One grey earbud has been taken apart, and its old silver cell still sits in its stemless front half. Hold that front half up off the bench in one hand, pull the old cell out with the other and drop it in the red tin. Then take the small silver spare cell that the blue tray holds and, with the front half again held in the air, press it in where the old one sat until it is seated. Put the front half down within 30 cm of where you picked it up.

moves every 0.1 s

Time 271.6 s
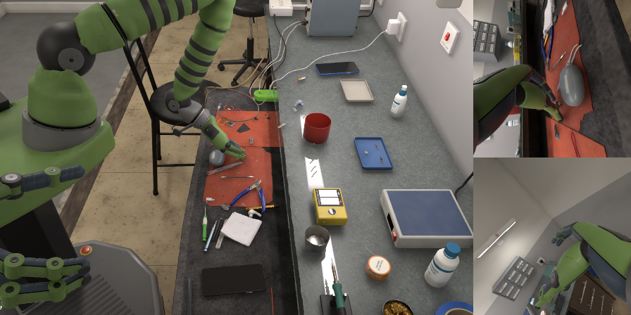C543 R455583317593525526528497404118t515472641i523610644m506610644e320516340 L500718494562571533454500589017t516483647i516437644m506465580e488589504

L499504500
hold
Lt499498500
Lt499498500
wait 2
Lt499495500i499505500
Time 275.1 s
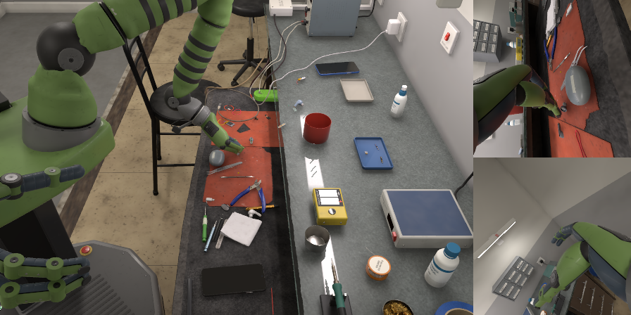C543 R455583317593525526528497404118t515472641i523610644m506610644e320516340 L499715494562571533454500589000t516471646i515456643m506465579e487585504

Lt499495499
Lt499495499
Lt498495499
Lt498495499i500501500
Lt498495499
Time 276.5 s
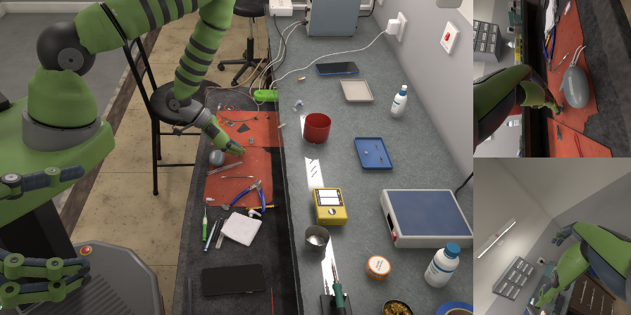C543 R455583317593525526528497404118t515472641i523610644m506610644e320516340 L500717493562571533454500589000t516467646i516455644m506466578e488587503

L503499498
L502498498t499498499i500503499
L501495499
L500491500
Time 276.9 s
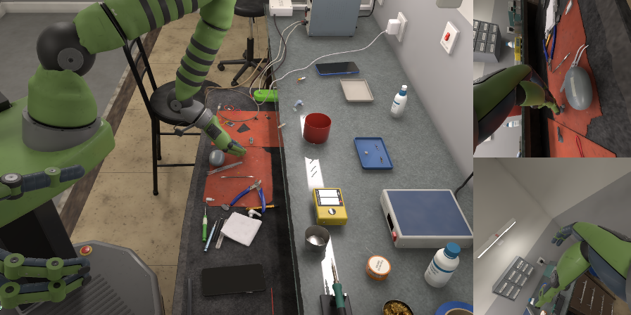C543 R455583317593525526528497404118t515472641i523610644m506610644e320516340 L501716492562571533454500589000t516466646i515454644m506465578e488586503

L500486502i500503499
L499482503
L498479505t499499499
L498480505
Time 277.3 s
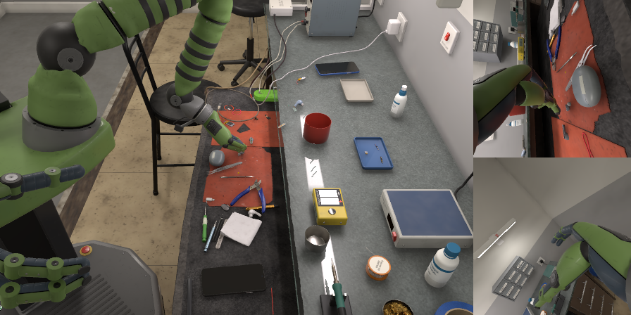C543 R455583317593525526528497404118t515472641i523610644m506610644e320516340 L501712493562571533454500589000t516466646i515454644m506465578e487581502

L498486505i500502499
hold
hold
L499498500i501502499
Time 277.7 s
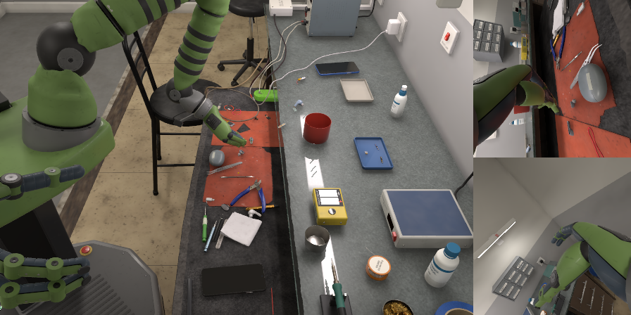C543 R455583317593525526528497404118t515472641i523610644m506610644e320516340 L501709494562571533454500589000t516466646i515454644m506465578e486577502

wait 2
Lt503498499i500498501m499501499
Lt525489496i498469506m499503515
Lt550468483i498425498m497474559
Lt554449465i508401476m496407568
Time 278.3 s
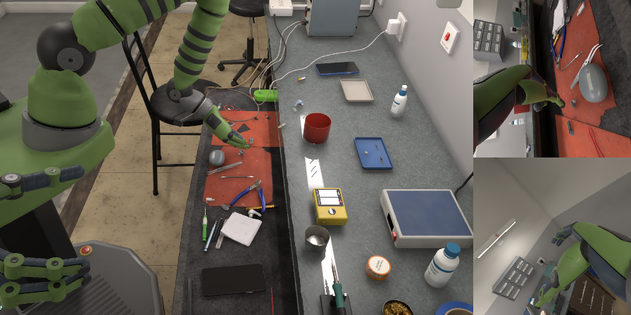C543 R455583317593525526528497404118t515472641i523610644m506610644e320516340 L501709494562571533454500589000t544453642i514420651m505467601e486577502

Lt530437451i508420465m497366526
Lt501445455i512457469
Lt491468473m502454477
Lt494490493i504500500m502489491
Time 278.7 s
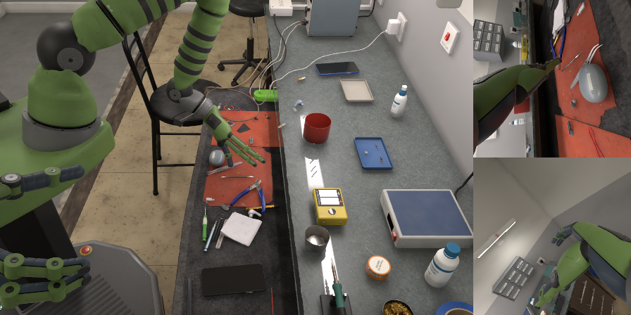C543 R455583317593525526528497404118t515472641i523610644m506610644e320516340 L501709494562571533454500589032t571384587i525339615m502335629e486577502

Lt497504507i502511511m501522514
Lt491513517i503521519m501593518
Lt479518519i504525519m501633472
Lt469519513i502528517m502603426
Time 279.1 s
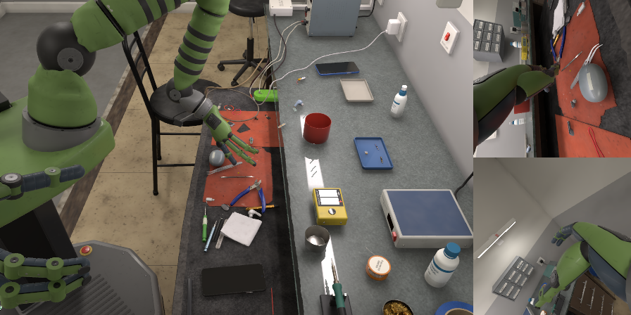C543 R455583317593525526528497404118t515472641i523610644m506610644e320516340 L501709494562571533454500589000t560394602i529359632m505429644e486577502

Lt477513506m501543429
Li500513506
Lt496504502m500500491
Lt498503502i500503501m500499494
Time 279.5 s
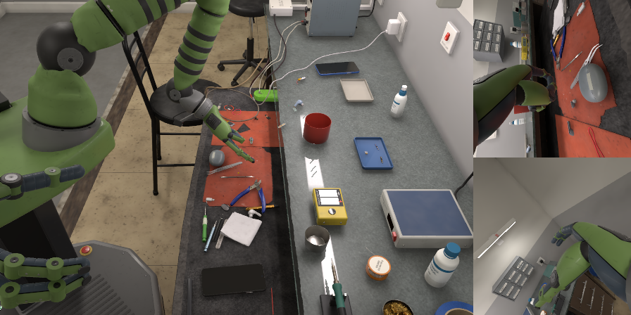C543 R455583317593525526528497404118t515472641i523610644m506610644e320516340 L501709494562571533454500589000t537407608i530380643m506471573e486577502

Rm500499500 Lt498502500
Ri498500500m499485500 Lm500499497
Ri495500500m498451486 Lt499500499
Ri493500500m499432459
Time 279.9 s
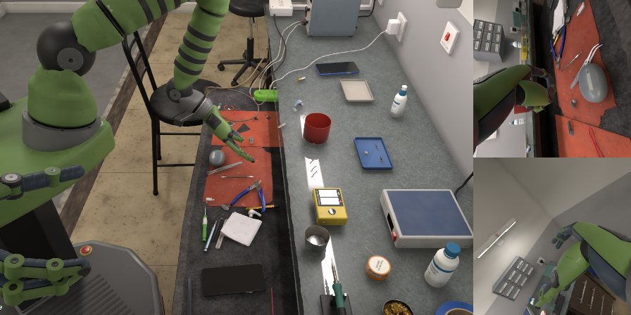C543 R455583317593525526528497404112t515472641i521610644m505590642e320516340 L501709494562571533454500589000t535409608i530381644m506470568e486577502

Ri494500500m501445443
Rm502473458
hold
Rm501498491
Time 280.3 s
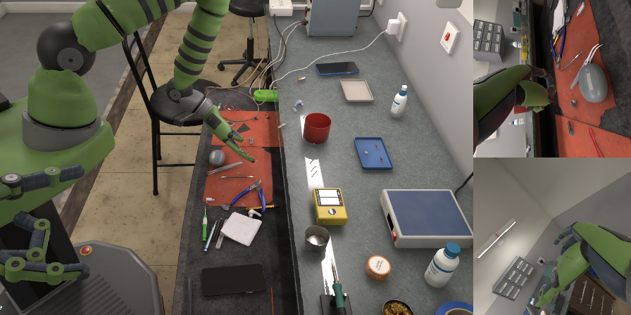C543 R455583317593525526528497404085t515472641i515610644m506534587e320516340 L501709494562571533454500589000t535409608i530381644m506470568e486577502

hold
hold
hold
Re498501496
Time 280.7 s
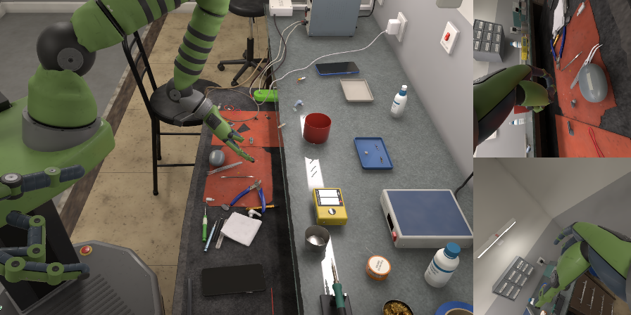C543 R455583317593525526528497404084t515472641i515610644m507534581e320516340 L501709494562571533454500589000t535409608i530381644m506470568e486577502

hold
R499501502t500504501i500496500 L499498500500501500500
R500506511500499501500t500509502i500490500 L501497502500504502500
R502513522499498501500t500512502i500488500 L503495504500507505500
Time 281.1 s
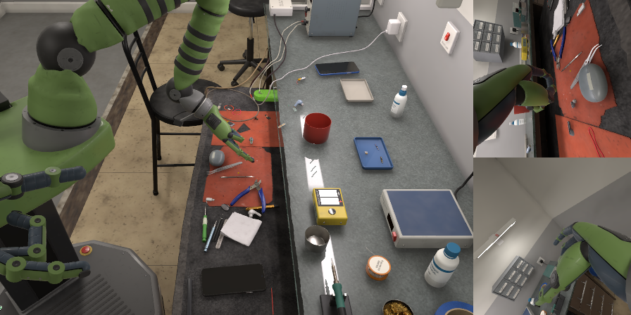C543 R455583317593525526527497404081t515475642i515608644m507534581e320517339 L501709494562571533454500589000t535409608i530381644m506470568e485577502

R505522537498496502500t500510504i500488500 L506492508500512509500
R508530549498495503500t500512501i500488500 L508490510500516512500
R509534556498494504500i500488500 L510488511500519514500
R510536560498494504500t500505498i500488500 L511488512500520515500
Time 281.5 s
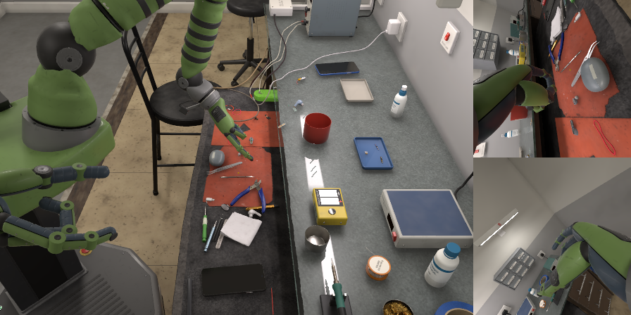C543 R457590328592527529531496405057t515490645i515592644m507534581e327517339 L503707495560576525466496594000t535409608i530381643m506470568e483568500

R510537560497493504500t500503499i500488500e540505501 L511487513500520516500
R510537560497493504500t500507498i500488500 L511487513501520516500
R509537560497493504500t500509499i500488500 L511487513501520516500
R509537561498494504500t500508501i500488500 L512488513501520515500
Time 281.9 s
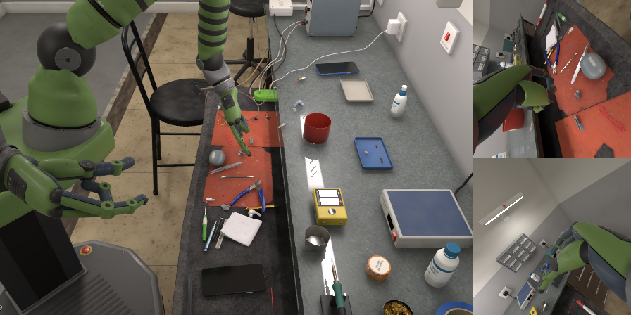C543 R461603349588533535539495408042t515497644i515574644m507534581e340519340 L507704499549586512491492599000t535409608i530381643m506470568e480560496

R509537561498494504500t500510502i500488500 L512489513501520515500
R510537561498494505500t500512502i500488500 L512489512501520515500
R510537560498494505500t499512501i500495500 L512488512501520515500
R510537560498494504500t499511501i500496500 L512488511500520516500
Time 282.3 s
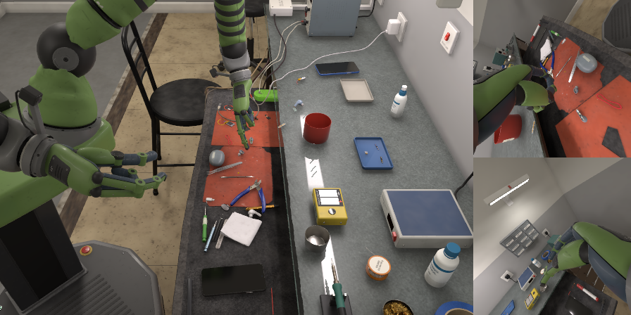C543 R464614366584538539544495410026t516506646i515561644m507534580e355522344 L510701502538592504511491599000t535409608i530381643m506470568e481559491

R510537561497493504500t499511500 L512489511500520516500
R510537561497493504500t499512500 L511489511501520516500
R510537561497493504500t499500500i500498500 L512489511501520515500
R510537561498494504500t498502500i500496498m500498498 L512489511501520515500
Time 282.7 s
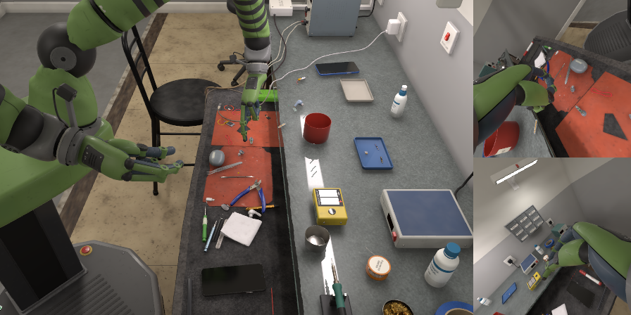C543 R468627387579543544551495414015t517517647i515559644m507535580e371528352 L514698505521598497536495593000t535409608i530381643m506470568e486563486

R509538561498494504500t498504500i500499500m500498501 L512489510501520515500
R510537561498494504500t499505500i500501500 L511490510501519515500
R510537561498494504500t499505500 L509491508501516513500
R510537560497494505500t499505500 L508492507501513510500
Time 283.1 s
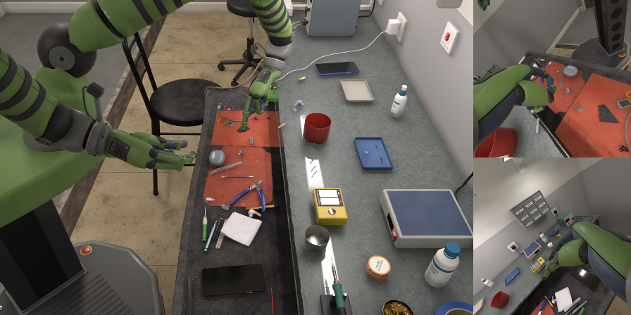C543 R472639406574548548557495418013t516518647i515559644m506535580e385536363 L517695508504600496554501584000t535409608i530381643m506470568e491570482

R510536561497493504500t499500500 L505494504500509507500
R509537561497493504500t499503500i500496499m500499498e529529544 L503496503500507505500
R510537561498493504500t499503500i499500500m500499500
R510537560498494504500t499503500i500498499m500499500
